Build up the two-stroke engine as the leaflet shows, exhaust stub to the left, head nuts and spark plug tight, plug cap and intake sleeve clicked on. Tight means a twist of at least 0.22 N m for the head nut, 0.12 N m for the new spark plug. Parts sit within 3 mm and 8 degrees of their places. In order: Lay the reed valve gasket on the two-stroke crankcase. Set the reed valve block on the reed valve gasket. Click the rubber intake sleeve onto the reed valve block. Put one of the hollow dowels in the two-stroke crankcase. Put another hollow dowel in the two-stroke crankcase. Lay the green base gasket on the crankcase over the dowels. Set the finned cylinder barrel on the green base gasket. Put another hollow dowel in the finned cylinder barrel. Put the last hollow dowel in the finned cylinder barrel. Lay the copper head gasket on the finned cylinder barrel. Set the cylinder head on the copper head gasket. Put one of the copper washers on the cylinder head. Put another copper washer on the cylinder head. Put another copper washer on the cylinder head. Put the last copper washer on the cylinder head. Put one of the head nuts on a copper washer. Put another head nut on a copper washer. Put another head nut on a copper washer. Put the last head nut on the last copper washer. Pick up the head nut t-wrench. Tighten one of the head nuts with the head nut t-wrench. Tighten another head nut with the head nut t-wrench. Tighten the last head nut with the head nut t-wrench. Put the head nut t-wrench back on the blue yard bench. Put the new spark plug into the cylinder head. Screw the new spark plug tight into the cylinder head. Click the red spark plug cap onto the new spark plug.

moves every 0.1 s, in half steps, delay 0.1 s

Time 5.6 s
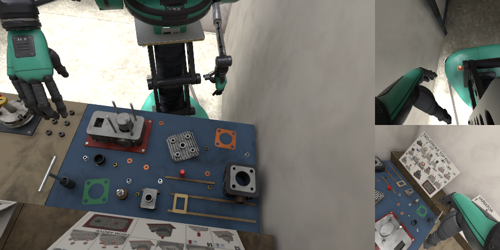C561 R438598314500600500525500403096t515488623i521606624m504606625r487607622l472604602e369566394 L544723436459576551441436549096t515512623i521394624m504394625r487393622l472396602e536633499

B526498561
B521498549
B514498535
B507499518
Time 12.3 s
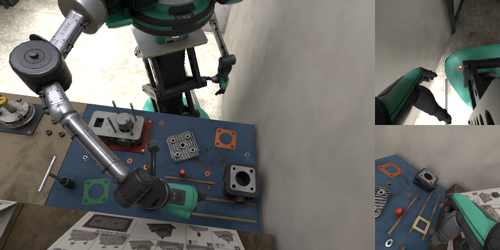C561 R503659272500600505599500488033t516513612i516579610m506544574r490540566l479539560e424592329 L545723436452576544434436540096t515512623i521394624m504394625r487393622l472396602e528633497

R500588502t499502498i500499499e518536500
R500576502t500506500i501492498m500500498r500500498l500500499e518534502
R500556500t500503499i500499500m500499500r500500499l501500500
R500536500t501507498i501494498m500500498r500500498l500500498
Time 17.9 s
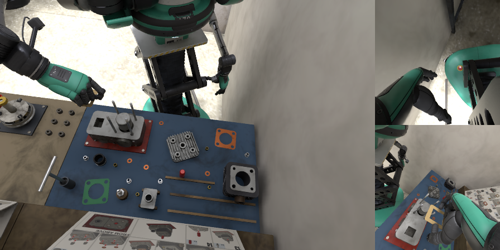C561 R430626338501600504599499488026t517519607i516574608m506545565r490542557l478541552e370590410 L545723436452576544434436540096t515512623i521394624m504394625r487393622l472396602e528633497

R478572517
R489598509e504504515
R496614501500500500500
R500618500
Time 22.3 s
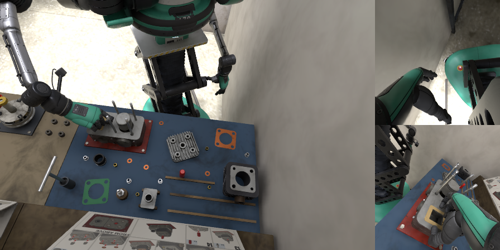C561 R425669341502600508599499489032t516514608i516579608m506545566r490542558l478541553e370591407 L545723436452576544435436540096t515512623i521394624m504394625r487393622l472396602e528633497

R500444500t500501499m500499503r500500502l501499502
R502422502t500502499m500499505r500498504l501498503e502498529
R504406499t500502499m500500506r500499504l500500503e503502523
R505400493i500499500m500500506r500499506l500499505e501498510
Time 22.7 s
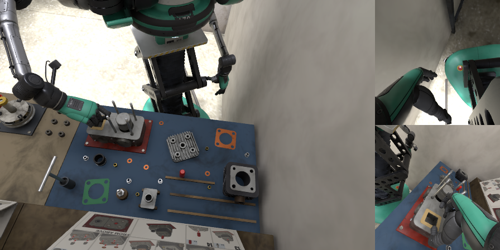C561 R425656341503600508599498489032t516515608i516579608m506544569r490541561l479540555e370590412 L545723436452576544434436540096t515512623i521394624m504394625r487393622l472396602e528632497

R512416483502502502500t500501499r500500502l500500502e497498490
R524436469500504502500t500501499r500499503l501499503e496498465
R538468450500506500500t499502500i500498499m500500499r500500501l501499501
R551496434498508500500t500501500i500500499m499500500
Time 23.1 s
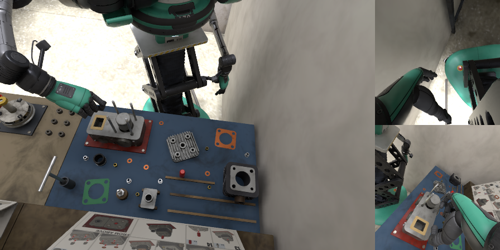C561 R429640336502600507599499487030t516516607i516578608m506544574r490540565l479539559e370590406 L545723436452576544435436540096t515512623i521394624m504394625r487393622l472396602e528633497

R561516419498510500500i500499500m500500501
R568536412498510502500t500501499i500499500m500500501
R572544406496510501500t500503499i500498500m500500499
R574546405494512501500t500501500i500499500m500500499
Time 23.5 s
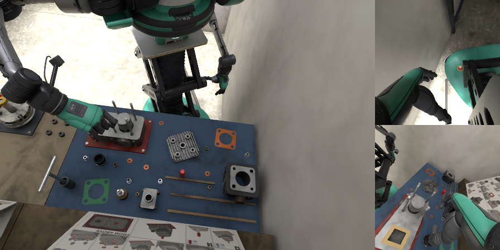C561 R442644318501600506598500480028t516517607i516577607m506544575r490540566l479539559e371587382 L545723436452576544434436540096t515512623i521394624m504394625r487393622l472396602e528633497

R574546405494512501500t500502500i500499500
R574544405494512501500t501500500m500500501
R572546404494512501500t500501500i500498500e557492396
R572546406494512501500i500499500e567492404
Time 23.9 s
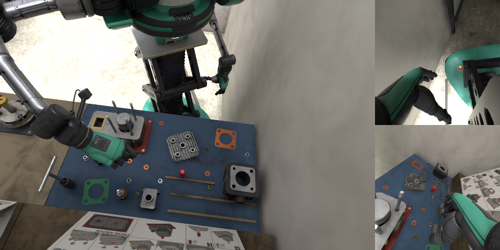C561 R458654298501600504596500472025t516519606i516575607m506544574r490541566l479539559e382586359 L545723436452576544434436540096t515512623i521394624m504394625r487393622l472396602e528633497

R568540410494512501500t500501500i500499500e571496414
R563542419496512501500i500499500e572506426
R548540436i500498500m500500499
R534542454494506501500t500503499i500496499m500500497r500500498l500501498
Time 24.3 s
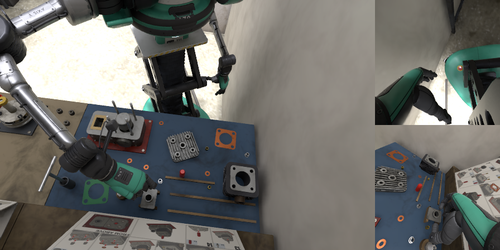C561 R472662280500600502594501465024t516520606i516574607m506544575r490541566l479539559e397587342 L545723436452576544434436540096t515512623i521394624m504394625r487393622l472396602e528633497

R517540474t500499500i500499500m501500500r499500500l500500501
R505536491t501500500i500501500m500500501l500500501
R498524498t500499501r500500501
hold
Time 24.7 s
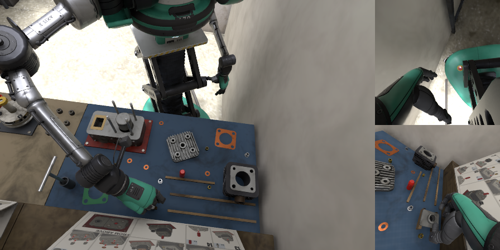C561 R476670275500600500593500463023t517520606i517573607m506544574r490540566l479539560e401589339 L545723436452576544434436540096t515512623i521394624m504394625r487393622l472396602e528633497

hold
hold
hold
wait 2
R502516500
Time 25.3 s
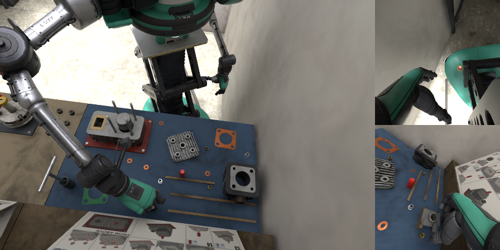C561 R475671275500600500593500463023t517520607i517573607m506544574r490540566l479539560e401590339 L545723436452576544434436540096t515512623i521394624m504394625r487393622l472396602e528633497

R504532500502500498500
R502536502
R500530500
R500518500
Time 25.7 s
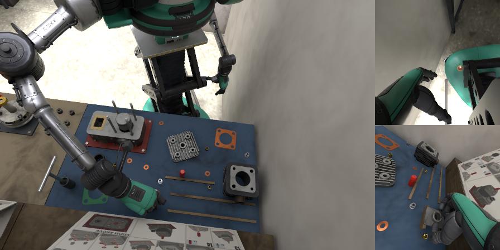C561 R476677275500600501593500463023t516520607i517573607m506544574r490540566l479539560e403593339 L545723436452576544435436540096t515512623i521394624m504394625r487393622l472396602e528633497

hold
hold
Rt500503499i500498500
Rt501506499i501495500
hold
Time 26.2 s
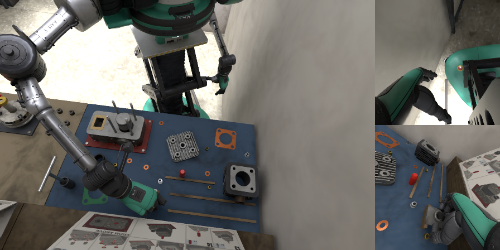C561 R476678275501600501593500463021t516522607i517572607m506544574r490540566l479539560e403593338 L545723436452576544435436540096t515512623i521394624m504394625r487393622l472396602e528633497

Ri500496500
Ri500496500
Ri500496500
Rt500502500i500501500
Rt499500500i500499500
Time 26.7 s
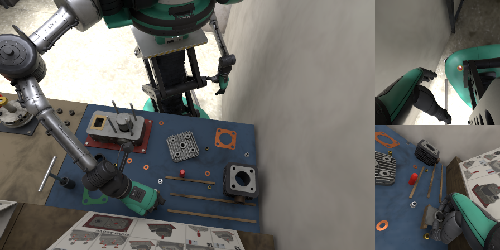C561 R476678275501600501593500463014t517527606i517567608m506544574r490540566l479539560e403593338 L545723436452576544435436540096t515512623i521394624m504394625r487393622l472396602e528633497

Rt500501499i501497499m500500497r500500497l500500498
Rt500500499i501497499
Rt500502499i500497499m500500497r500500497l501500497
Rt500502500m500500497r500500497
Rr500501498l500501498
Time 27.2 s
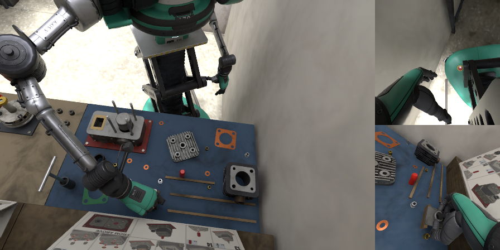C561 R476678275501600501593500463013t517527606i517566607m506544570r490540562l479539557e403593338 L545723436452576544435436540096t515512623i521394624m504394625r487393622l472396602e528633497

Rm500500498
Rl500501499
R500496500
R500482500
R500464500
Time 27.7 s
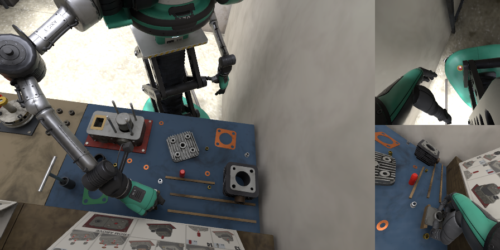C561 R476677275500600501593500463013t517527606i517566608m506544568r490541561l479540555e403593339 L545723436452576544435436540096t515512623i521394624m504394625r487393622l472396602e528633497

R500452500e489474505
R500448502
R495450507t500502499i500497499m500500499r499500499l500500499
R488456515t501503499i501496499m500500498r499500498
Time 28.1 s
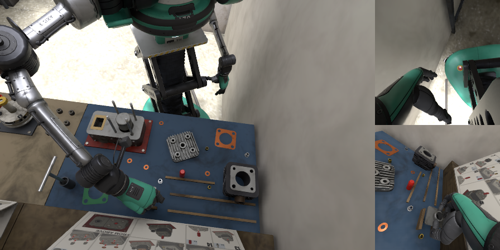C561 R476666276501600500593500463013t517527606i517566608m506544568r490541561l479540555e400588340 L545723436452576544435436540096t515512623i521394624m504394625r487393622l472396602e528633497

R474456533i501495499r500501498l500500498
R459454553t500504499m500501498r500501498l500501498
R443446571m500501498
R433440584
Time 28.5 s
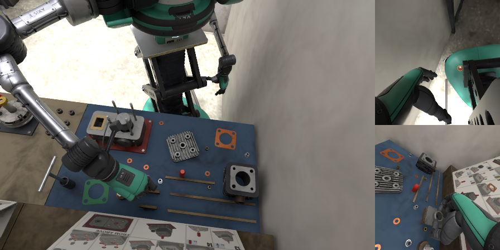C561 R467657286501600500593499463013t518527607i518566608m506545566r490542558l478541553e388585351 L545723436452576544435436540096t515512623i521394624m504394625r487393622l472396602e528633497

R430436592
R430436592
R430436592e449516619
R428436592e460528622
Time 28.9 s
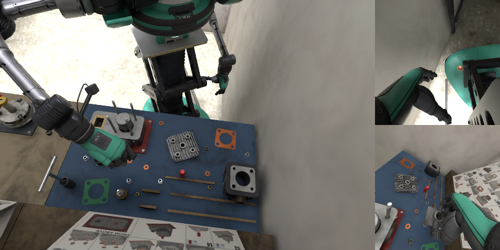C561 R452643305501600499593499463013t517527607i518566608m506545565r490542558l478541553e374587375 L545723436452576544435436540096t515512623i521394624m504394625r487393622l472396602e528633497

R428436592
R428436592
R430440590
R435446585e504526609
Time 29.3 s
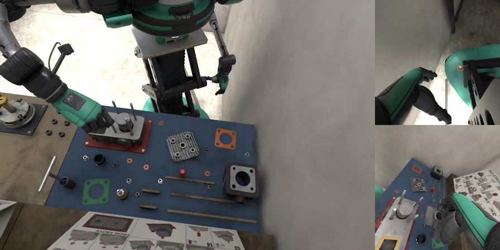C561 R437630325501600499593499463013t517527607i518566608m506545565r490542558l478541553e370592401 L545723436452576544434436540096t515512623i521394624m504394625r487393622l472396602e528633497

R442466573e512526594
R452494562e518524579
R464526546
R476556531
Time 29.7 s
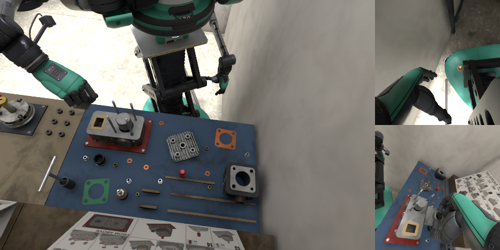C561 R427628338501600500593499463013t517527607i518566608m506545565r490542558l478541553e373598420 L545723436452576544434436540096t515512623i521394624m504394625r487393622l472396602e528633497

R488588515
R495606505
R500602502e497482506
R500588502e495478493
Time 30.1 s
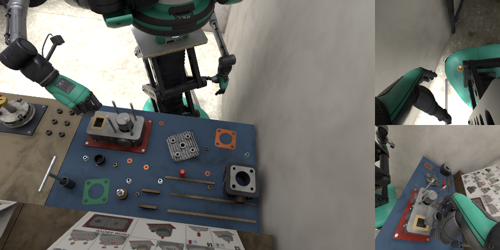C561 R425649340501600501593500463013t517527607i518566608m506545565r490542558l478541553e374596424 L545723436452576544434436540096t515512623i521394624m504394625r487393622l472396602e528633497

R500564500e491474491
R500542500e491474489
R500518500
hold
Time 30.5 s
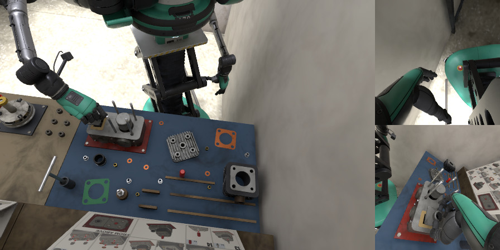C561 R425659340501600501593500463013t517527607i518566608m506545565r490542558l478541553e373591422 L545723436452576544434436540096t515512623i521394624m504394625r487393622l472396602e528632497

hold
hold
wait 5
R500498498
hold
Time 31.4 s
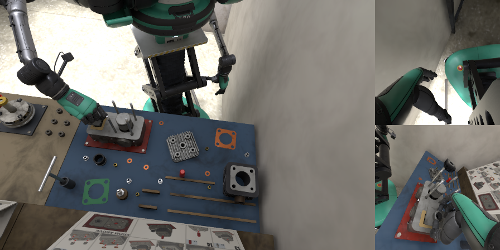C561 R425659340500600501593500463013t517527607i518566608m506545565r490542558l478541553e373591422 L545723436452576544435436540096t515512623i521394624m504394625r487393622l472396602e528632497

hold
hold
R500502500498502502500
R500504500496502503500
R502506500494502503500
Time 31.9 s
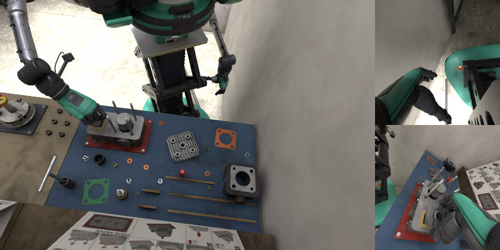C561 R425659340499600499593500462013t517527607i518566608m506545565r490542558l478541553e373591422 L545723436452576544434436540096t515512623i521394624m504394625r487393622l472396602e528632497

R502508498496502503500
R500510498
R500510500t501504498r500500499
R500510500
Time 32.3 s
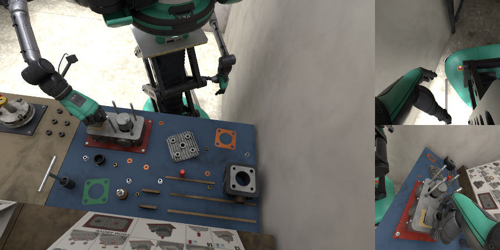C561 R425661340498600497592501461013t517527607i518566608m506545565r490542558l478541553e373591422 L545723436452576544435436540096t515512623i521394624m504394625r487393622l472396602e528632497

R500510500
R500512500
R498512500
R500498498
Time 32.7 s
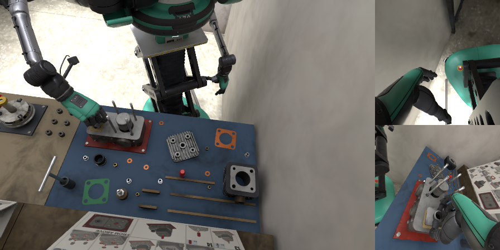C561 R425663340498600497592501461013t519527606i518566608m506545565r490542557l478541552e373591422 L545723436452576544435436540096t515512623i521394624m504394625r487393622l472396602e528632497

hold
hold
hold
hold
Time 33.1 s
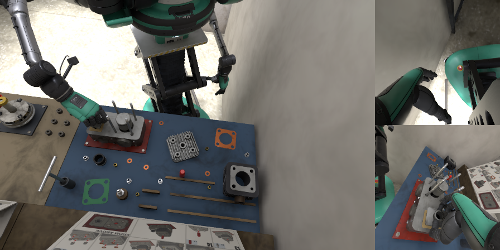C561 R425663340498600497592501461013t519527606i518566608m506545565r490542557l478541552e373590421 L545723436452576544434436540096t515512623i521394624m504394625r487393622l472396602e528632497

hold
R498492500
R498484500
hold
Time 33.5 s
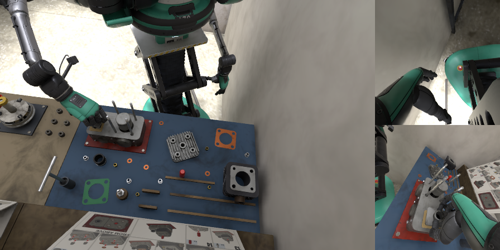C561 R425661340498600497592501461013t519527606i518566608m506545565r490542557l478541552e373590422 L545723436452576544434436540096t515512623i521394624m504394625r487393622l472396602e528632497

hold
hold
hold
R500498500
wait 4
R502498500504500497500
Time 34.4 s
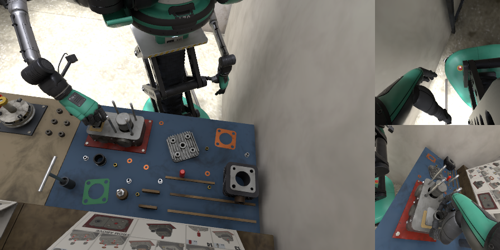C561 R425660340498600497592501461013t519527606i518566608m506545565r490542557l478541552e373590422 L545723436452576544434436540096t515512623i521394624m504394625r487393622l472396602e528632497

R502496502509502495500
R502496502511502495500
R502500502
R500504500
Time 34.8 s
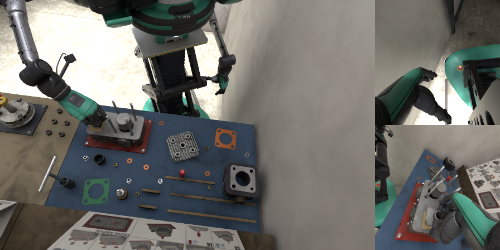C561 R425660340501600503592501461013t519527606i518566608m506545565r490542557l478541552e372590420 L545723436452576544434436540096t515512623i521394624m504394625r487393622l472396602e528632497

R500508500502500500500
R500510500
R500512500
R500512500
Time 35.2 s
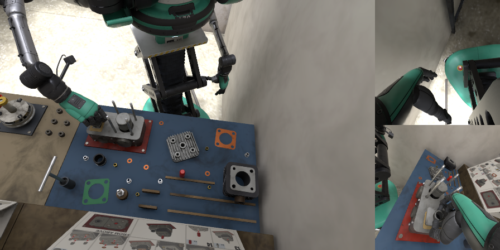C561 R425662340501600504592501461013t519527606i518566608m506545565r490542557l478541552e372590419 L545723436452576544434436540096t515512623i521394624m504394625r487393622l472396602e528632497

R500510500
R500512500
R500498498
Rt498503499i500495498
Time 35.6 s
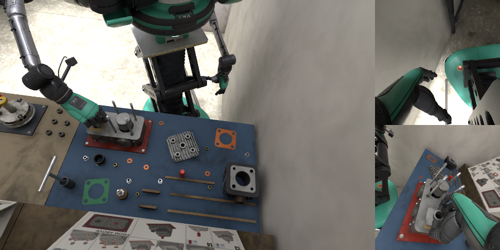C561 R426664341501600504592501461013t519527606i518566608m506545565r490542557l478541552e372590419 L545723436452576544435436540096t515512623i521394624m504394625r487393622l472396602e528632497

R498500498
hold
hold
R500500500
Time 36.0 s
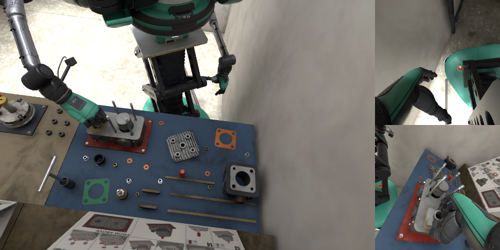C561 R425663340501600504592501461013t518527606i517566608m506545565r490542557l478541552e372590419 L545723436452576544435436540096t515512623i521394624m504394625r487393622l472396602e528632497

hold
R500492500
R500486500
R500488500
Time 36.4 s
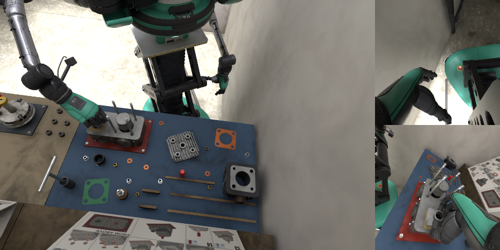C561 R425662340501600504592501461013t518527606i517566608m506545565r490542557l478541552e372590419 L545723436452576544434436540096t515512623i521394624m504394625r487393622l472396602e528632497

hold
hold
hold
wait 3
R500498500498502502500
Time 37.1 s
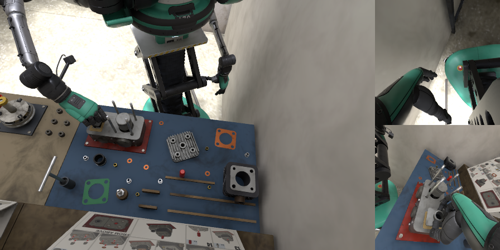C561 R425661340501600504592501461013t518527606i517566608m506545565r490542557l478541552e372590419 L545723436452576544434436540096t515512623i521394624m504394625r487393622l472396602e528632497

R502494500496504503500
hold
R500500500
R500508498
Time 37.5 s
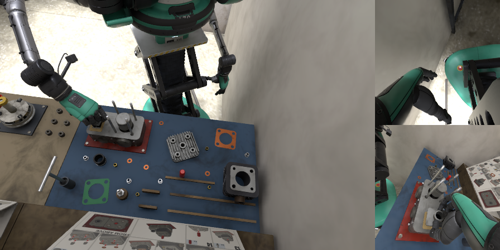C561 R425661340499600502591502459013t518527606i517566608m506545565r490542557l478541552e372589421 L545723436452576544435436540096t515512623i521394624m504394625r487393622l472396602e528632497

R500510498
R500510500
R500510502
R500510500
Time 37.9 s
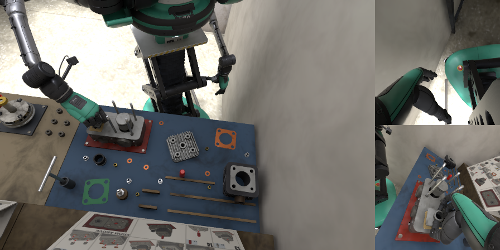C561 R426663340499600502591502459013t518527606i517566608m506545565r490542557l478541552e372589420 L545723436452576544434436540096t515512623i521394624m504394625r487393622l472396602e528632497

R500512500
R500498500
R499496496
hold
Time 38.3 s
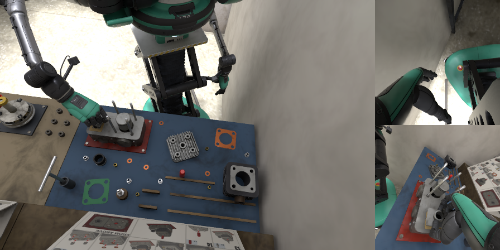C561 R426663341499600502591502459013t518527606i517566608m506545565r490542557l478541552e372589420 L545723436452576544435436540096t515512623i521394624m504394625r487393622l472396602e528632497

hold
hold
R498500500
R498498500
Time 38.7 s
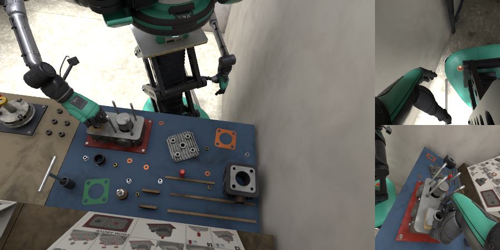C561 R426663340499600502591502459013t518527606i517566608m506545565r490542557l478541552e372589419 L545723436452576544435436540096t515512623i521394624m504394625r487393622l472396602e528632497

R498492500
R500486500
hold
hold
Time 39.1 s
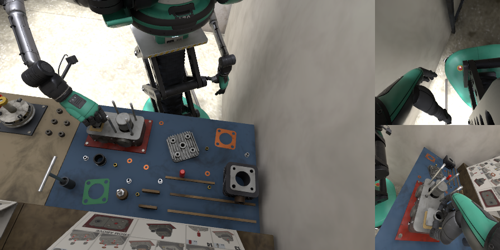C561 R425661340499600502591502459013t518527606i517566608m506545565r490542557l478541552e372588420 L545723436452576544434436540096t515512623i521394624m504394625r487393622l472396602e528632497

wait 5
R500498500
R498496500502500500500
R496494500504500500500
R496498500
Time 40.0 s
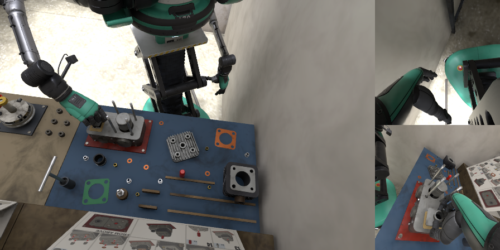C561 R425661340499600503591502459013t518527606i517566608m506545565r490542557l478541552e372588420 L545723436452576544434436540096t515512623i521394624m504394625r487393622l472396602e528632497

R498506500
R500510502
R500510500
R500510500
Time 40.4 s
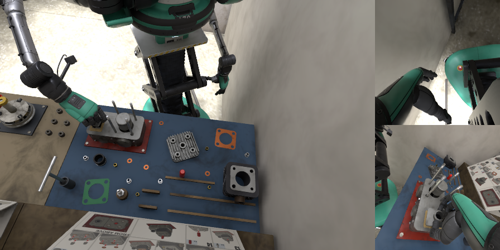C561 R425662341499600504591503459013t518527606i517566608m506545565r490542557l478541552e372588419 L545723436452576544434436540096t515512623i521394624m504394625r487393622l472396602e528632497

R500510500
R500512500
R498498498
hold
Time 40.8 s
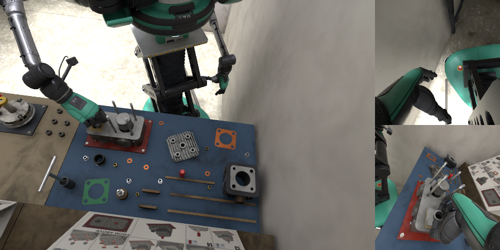C561 R425664341499600504591502459013t518527606i517566607m506545565r490542557l478541552e372588419 L545723436452576544435436540096t515512623i521394624m504394625r487393622l472396602e528632497

hold
hold
hold
hold
